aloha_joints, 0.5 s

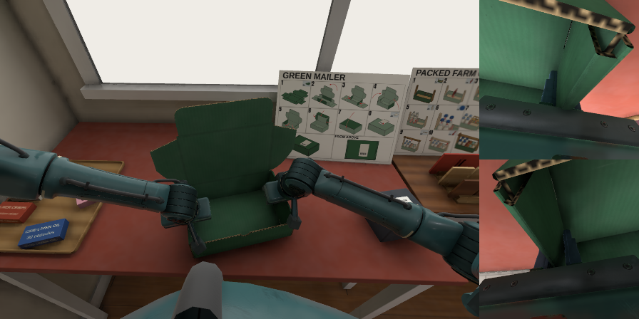R joints 36 40 -57 106 33 -77 49, 478 -172 34, 40 5 -92, -10 99 1, 16. L joints 85 20 -123 102 50 -62 107, 453 79 21, 38 4 -92, -10 99 0, 9. Torso joints 440. Base. Head -8 44. Camera 108 -11 571, 71 -10 -70, -14 -99 0
[1.483, 0.345, -2.151, 1.782, 0.879, -1.077, 1.866, 0.08, 0.622, 0.690, -0.997, 1.854, 0.582, -1.348, 0.854, 0.15, 0.440, 0.000, 0.000, 0.000, -0.136, 0.773]

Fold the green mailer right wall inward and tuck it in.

[1.461, 0.334, -2.164, 1.759, 0.839, -1.073, 1.888, 0.04, 0.607, 0.686, -1.001, 1.812, 0.573, -1.306, 0.837, 0.07, 0.439, 0.000, 0.000, 0.000, -0.136, 0.773]
